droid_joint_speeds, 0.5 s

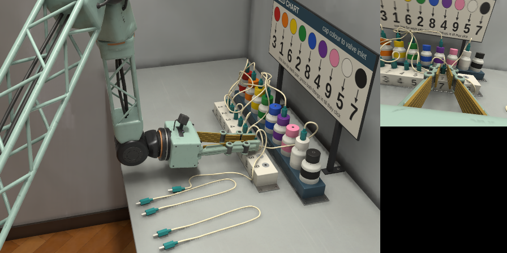R joints 34 52 124 -123 79 -4, 542 -679 918, 0 -99 -14, -100 0 0, 22. Torso joints 37. Base. Camera -421 -276 1630, 82 -20 -54, -24 -97 -1

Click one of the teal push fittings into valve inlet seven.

[0.05, -0.17, -0.02, 0.03, -0.40, -0.17, 0.88, 0.000, 0.000, 0.000, 0.000]
